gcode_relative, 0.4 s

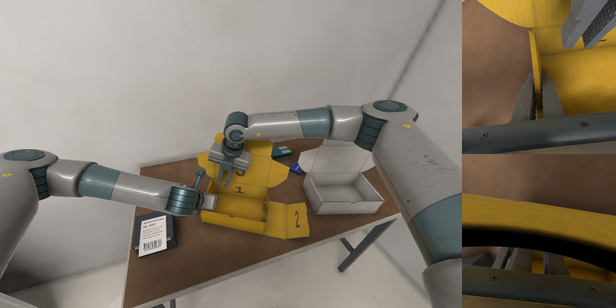R 609 -14 112, 13 17 -98, -29 -93 -20, 14. L 602 47 37, 61 -19 -77, -29 -96 0, 10. Base. Camera 143 -7 611, 79 -6 -61, -8 -100 0

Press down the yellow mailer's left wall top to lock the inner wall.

T1 G91 G1 X9.9 Y28.1 Z0.9 A2.1 B-0.2 C-0.5 S14.2
T2 G91 G1 X0.0 Y0.4 Z0.0 A0.0 B0.0 C0.0 S9.3
